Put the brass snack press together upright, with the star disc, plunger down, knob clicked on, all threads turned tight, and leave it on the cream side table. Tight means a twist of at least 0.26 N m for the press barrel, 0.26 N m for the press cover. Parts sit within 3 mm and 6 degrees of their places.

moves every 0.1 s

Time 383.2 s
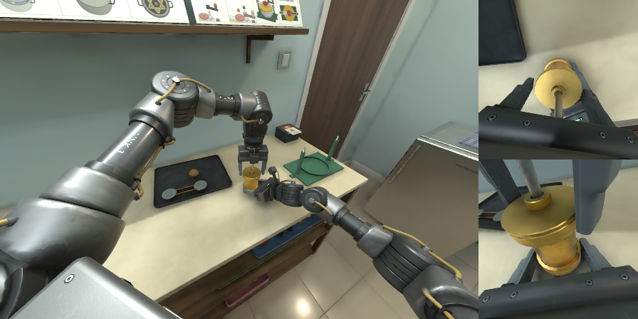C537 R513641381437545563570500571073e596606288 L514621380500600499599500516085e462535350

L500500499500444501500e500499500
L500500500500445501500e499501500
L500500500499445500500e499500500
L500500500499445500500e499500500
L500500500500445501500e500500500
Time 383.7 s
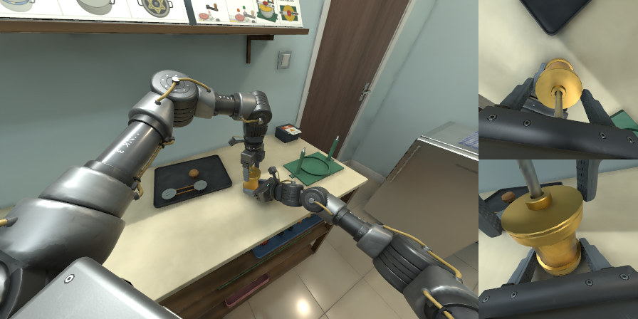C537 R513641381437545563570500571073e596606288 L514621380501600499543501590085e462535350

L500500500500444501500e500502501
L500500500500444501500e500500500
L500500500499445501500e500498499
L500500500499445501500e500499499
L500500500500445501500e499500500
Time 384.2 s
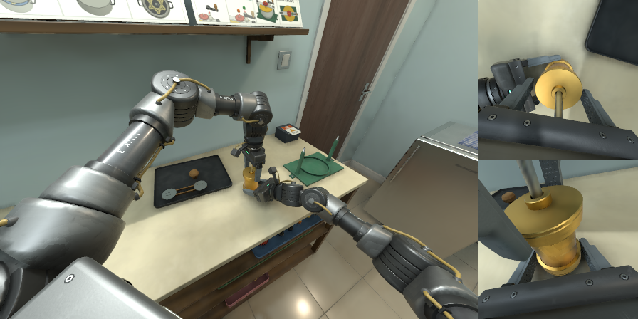C537 R513641381437545563570500571073e595606288 L514622380500600499451501587085e463535350

L500500500500446501500e499500500
L500500500500454500500
L500500500500465500500
L500500500500481500500
hold
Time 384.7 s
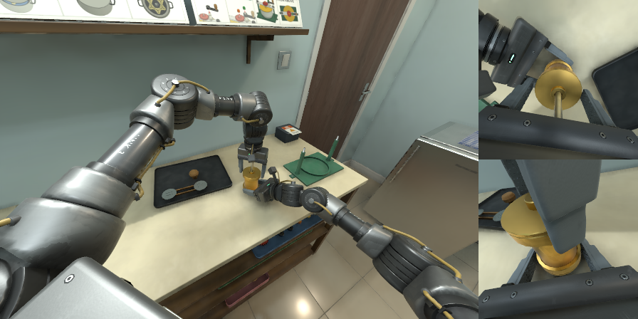C537 R513641381437545563570500571073e596606288 L514622379500600499406501535085e462537351

L500499500500499500500
L499500500500500500482
hold
L500500500
hold
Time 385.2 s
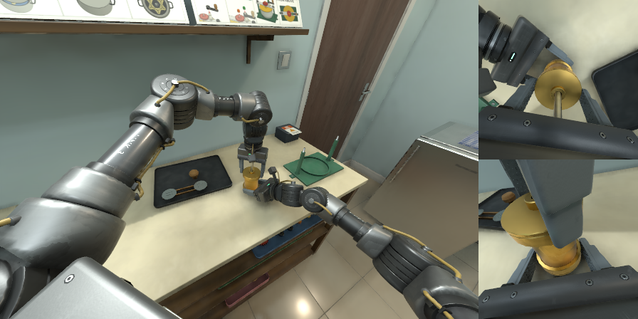C537 R513641381437545563570500571073e595606288 L514622380500600499406501534078e462537351

hold
hold
L500500500500512500500
L500500500500525500500
L500500500500539499500
L500500500500549499500e503488496
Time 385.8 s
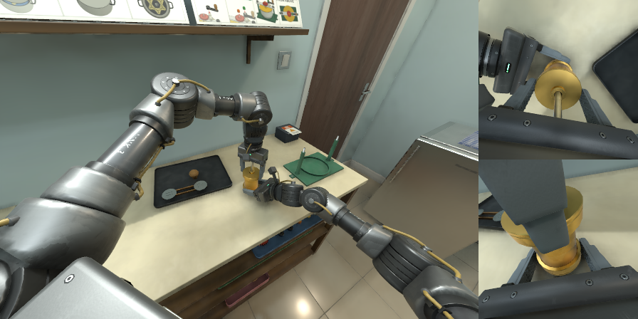C537 R513641381437545563570500571073e595606288 L514622380500600499420501561078e462536351

L501500500500554499500
L501500500500555499500
L501500499500555499500
L501500499500555499500e501495498
L501500499500555499500e499500500
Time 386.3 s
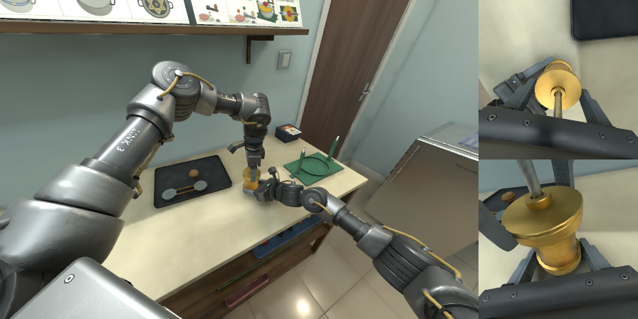C537 R513641381437545563570500571073e596606288 L514622380500600499504501600078e464531349

L501500499500555499500
L501500499500555499500e499500500
L501500499500555499500e498502501
L501500499500556499500
L501500498500556499500e498502501
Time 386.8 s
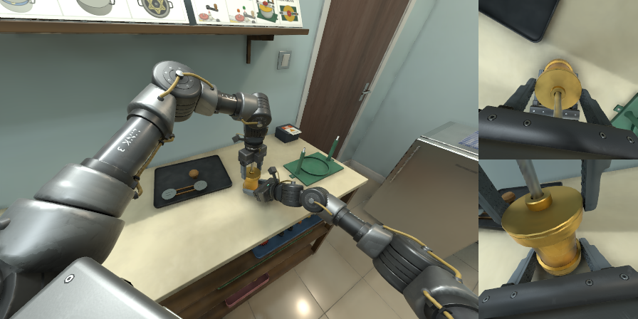C537 R513641381437545563570500571073e596606287 L514622380500600499584501554078e465530348

L501500498500555498500
L500500498499555498500e496501501
L500500498499555498500e497501501
L500500498500555498500e496502502
L500500498500556498500e496502502
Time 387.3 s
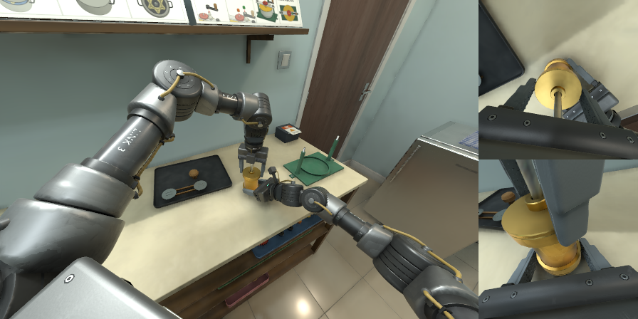C537 R513641381437546563570500571073e595606288 L514622380499600500592501462078e465530348

L500500498499555498500
L500500498499555498500e497500501
L500500498499556498500e496502502
L499500498498555499500e497501501
L499500499498555499500e499502501
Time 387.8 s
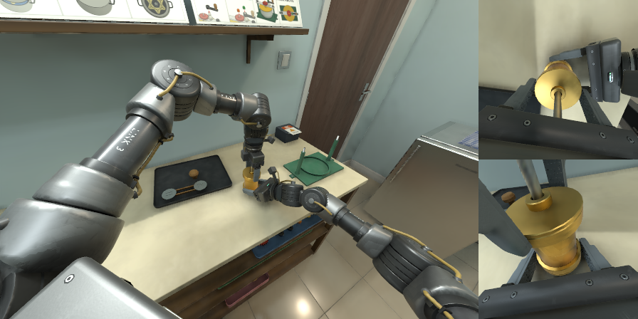C537 R513641381437545563570500571073e595606288 L514622380500600501521501402078e464530348

L499500499498555499500e499502501
L499500499499555500500e499502501
L499500499499555500500
L499500499499554500500
L499500499499546500500
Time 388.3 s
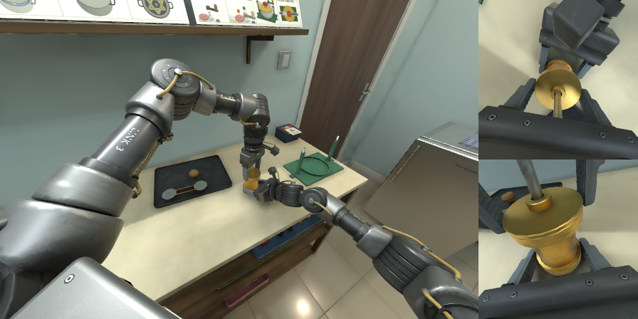C537 R513641381437545563570500571073e595606288 L514622380501600500432501426078e464529348

L499499500499535500510
L499499500500520500507
hold
L500500500
L500500500500497501500
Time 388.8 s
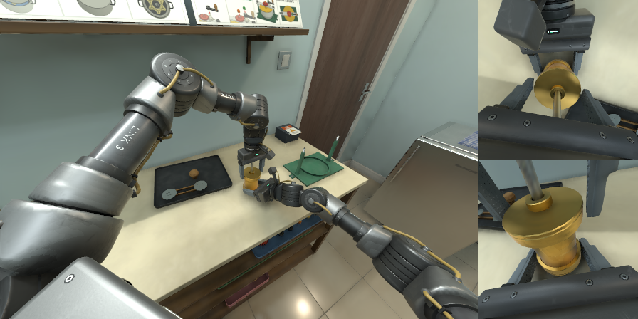C537 R513641381437545563570500571073e595606288 L514622380501600499412501452085e465527347

L500500500500488501500
L500500500500476500500
L500500500499461500500
L500501500499451501500
L500500500500445501500
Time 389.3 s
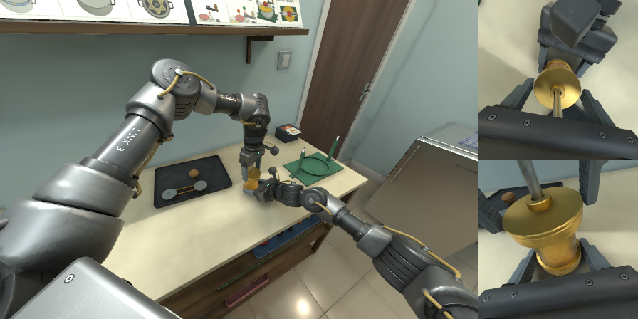C537 R513641381437545563570500571073e596606288 L514622380500600499445499416085e464531348

L500500500500444501500
L500500500500445501500
L500500500500445501500
L500500500500444501500e498504501
L500500499500444500500
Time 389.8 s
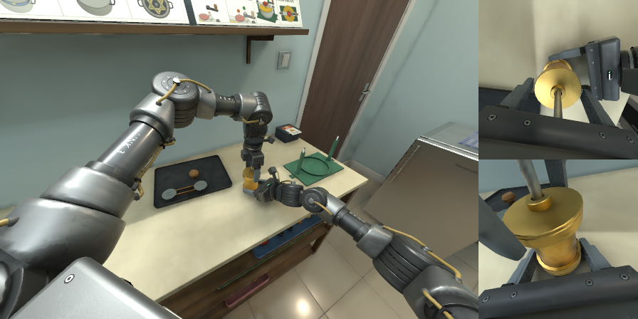C537 R513641381437545563570500571073e595606288 L514622380500600499539499408085e462536350

L500500499500445500500e500499500
L500500500499445501500
L500500500499444501500e502498499
L500501500500445501500
L500500500500444501500e500497499
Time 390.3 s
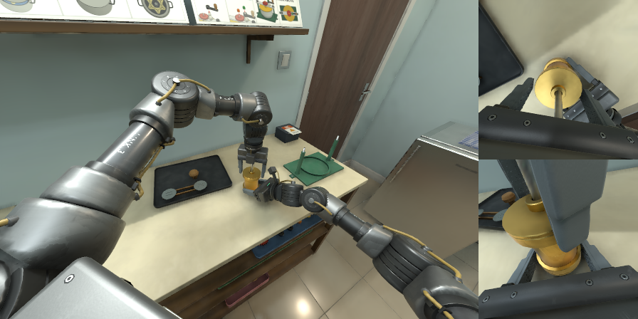C537 R513641381437545563570500571073e595606288 L514622380500600499598500479085e462536351

L500500500500444501500e500498499
L500499500500445501500e500497499
L500500500500445501500e500500500
L500500500499444500500e499502501
L500500500499444500500e499500500
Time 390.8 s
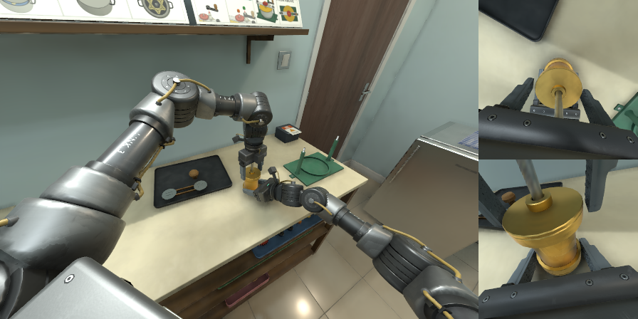C537 R513641381437545563570500571073e595606288 L514622380500600499572500569085e462536351

L500500500500444501500e500500500
L500500500500445501500e501499500
L500500499500445501500
L500500500499444501500e500501500
L500500500499444500500e501497499
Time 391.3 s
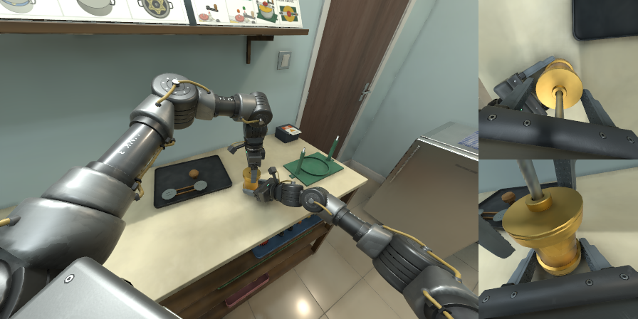C537 R513641381437545563570500571073e595606288 L514622379500600499484501599085e462537351

L500499500500444501500
L500500500500444501500e500500500
L500501500499446501500e499500500
L500500500500454500500
L500500500500465500500
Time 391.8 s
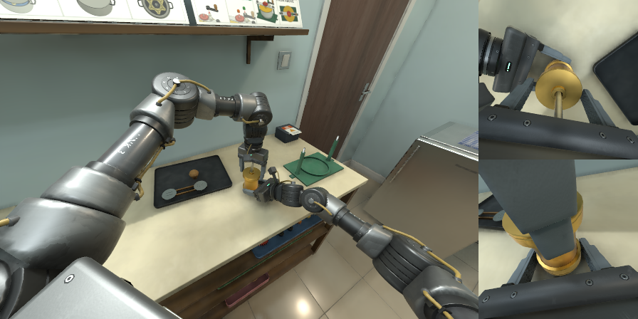C537 R513641381437545563570500571073e595606288 L514622379500600499411501546085e462537351

L499500500500480500500
hold
hold
L500500500500500500482
hold
hold
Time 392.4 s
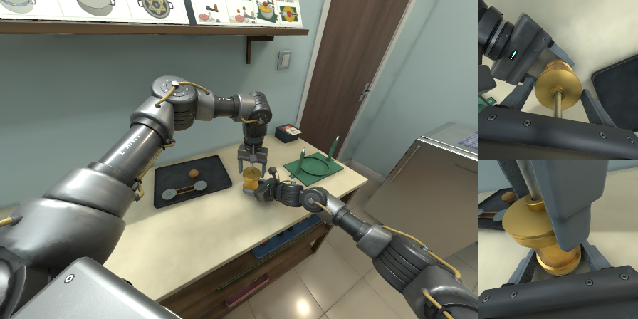C537 R513641381437545563570500571073e595606288 L514622380501600499404501529085e462538351

hold
hold
hold
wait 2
L500499500500512500500
L500500500500526500500
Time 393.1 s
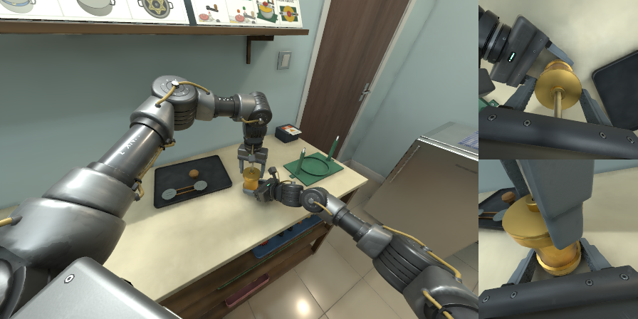C537 R513641381437545563570500571073e595606288 L514622380501600499408501539078e462538351

L500500500500540500500
L500499500500549499500e503489496
L500499499500554499500
L501499499500555499500
L501499499500555499500
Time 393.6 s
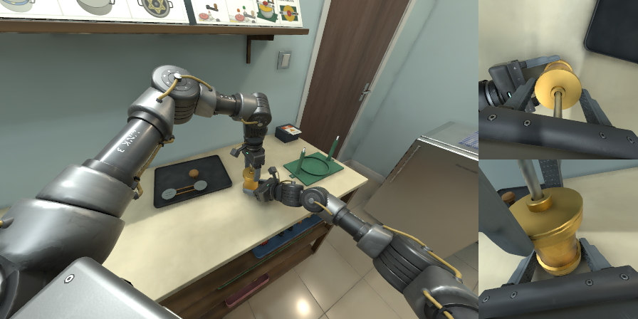C537 R513641381437545563570500571073e596606287 L514622380500600499470501596078e463533349

L501499499500555499500
L501499499500555499500e500497499
L501499499500555499500
L501499499500555499500e499502501
L501499499500556499500
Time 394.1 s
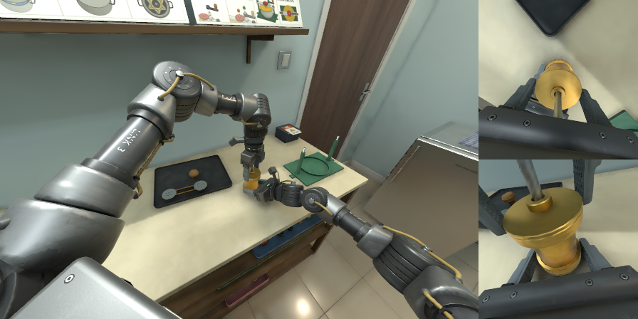C537 R513641381437545563570500571073e596606287 L514622380500600499562501579078e464531348

L500499499500555499500e498500500
L500499499500555498500e497500501
L500500499500555498500
L500500499500555498500e498501501
L500500498500555498500
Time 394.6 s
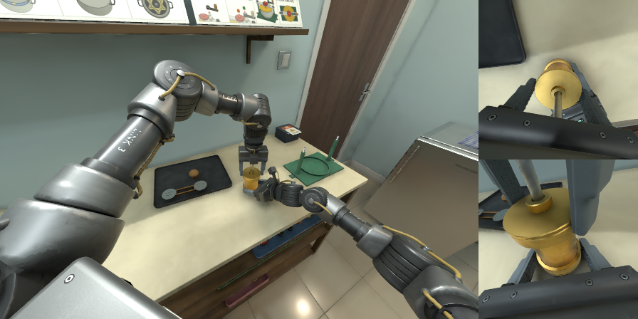C537 R513641381437545563570499571073e595606288 L514622380499600499600501494078e465530348

L500500499500555498500e496502502
L500500499500555498500e496502502
L500500499499556498500e497503502
L500500498499555498500e497503502
L500500498499555498500
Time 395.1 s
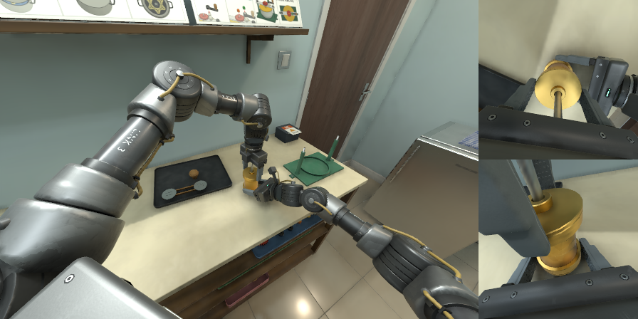C537 R513641381437545563570500571073e595606288 L514622380500600500553500415078e464531348

L499500499499555499500e497501501
L499500499499554499500
L499500499499545499500e499502501
L499500499499536500500
L499500499499528500500e500503501
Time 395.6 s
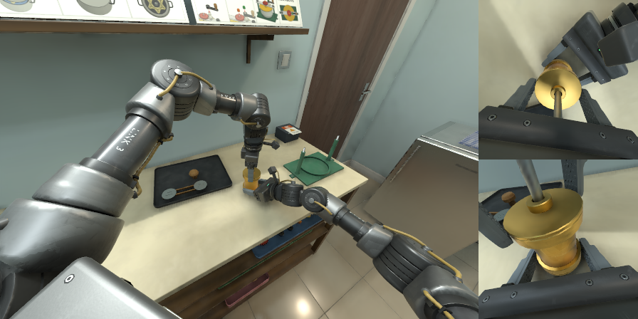C537 R513640381437545563570500571073e595606288 L514622380501600500477500403078e464530348

L499500499499523500500
L499500499499519500500e500502501
L499500499499517500500
L499500499500516500500
L499500499500516500500
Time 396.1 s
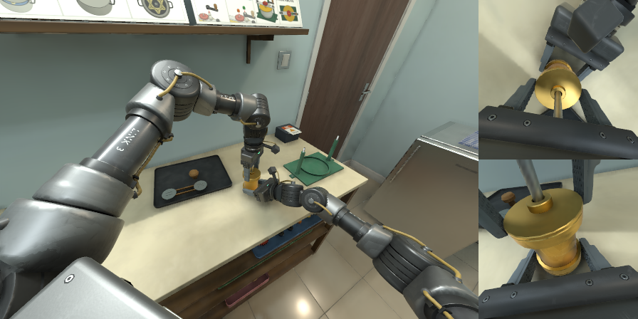C537 R513641381437545563571500571073e595606288 L514622380501600499448500415078e464530349

L499500500500514500500
L499500500500511500500e500502501
L499500500500508500500
L499500500500506500500
L500500500500504500500
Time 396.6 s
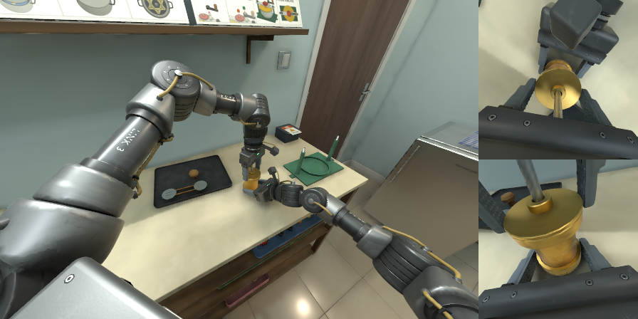C537 R513641381437545563571500571073e595607288 L514622380501600499436500423078e464531349

L500500500500504500500
L500500500500504500500e500503501
L499500500500504500500
L499500500500504500500
L499500500500505500500
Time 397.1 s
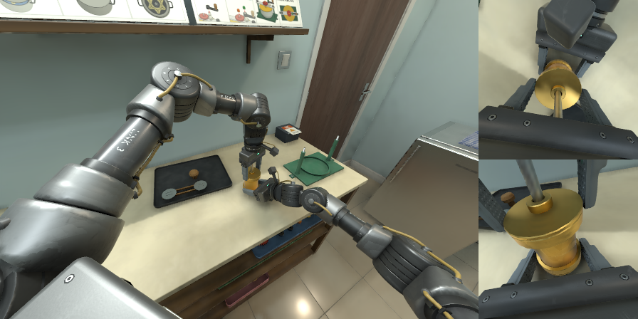C537 R513641381437545563571500570073e595607288 L514622380501600499433500426078e463531349

L499500500500505500500
L499500500500504500500
L500500500500504500500
L500500500500505500500
L500500500500507500500
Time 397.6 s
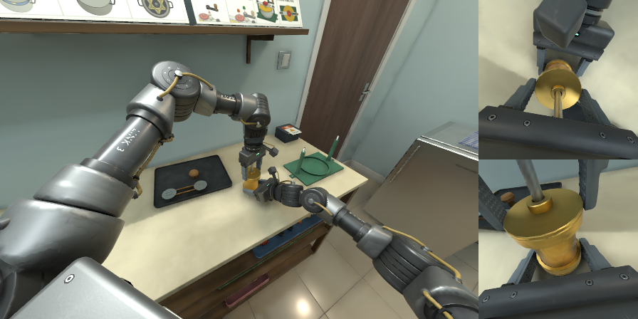C537 R513641381437545563571500570073e595607288 L514622380501600499429500430078e464531349

L500500500500509500500
R500500500500500500500 L500500500500499500500
hold
hold
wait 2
L500500500500498500518
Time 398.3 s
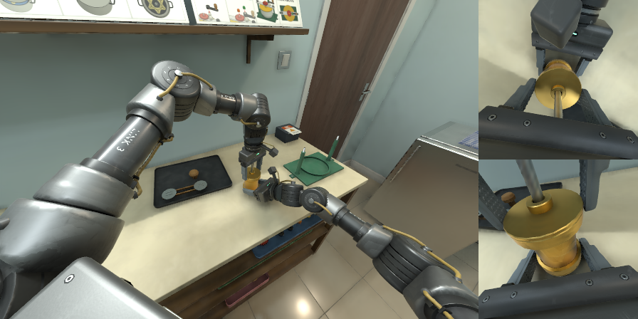C537 R513641381437545563570500571073e595606288 L514622380501600499428500431078e464531349

hold
hold
L500500500500499500500
hold
hold
L499491500500499500500
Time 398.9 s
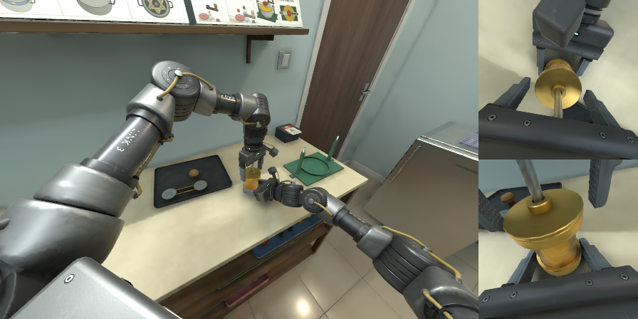C537 R513641381437545563571500570073e595607287 L514622380501600499429500430096e464531349

L497482501501496499468
L488480504504487495500
L479486508507478492500
L472493510508471489500
L471498511508469488500
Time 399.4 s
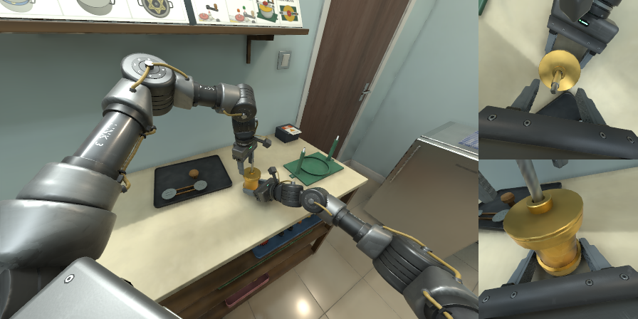C537 R513641381437545563571500570073e596607287 L507615382509599508451512414064e448528350

L472500511507469486500
L473501510507469486500
L471501510507469485500
L470502510507470485500
L469504510506470484500
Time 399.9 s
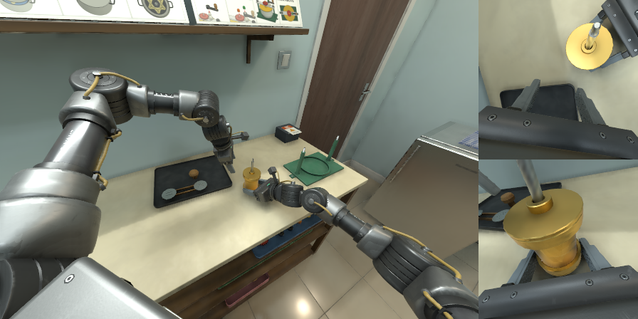C537 R513641381437545563571500570073e596607287 L492616388524592530507530405064e420534349

L468506510506471483500e455517490
L466507510506471483500
L463508510506471482500
L461510509506471482500
L460511509507472482500
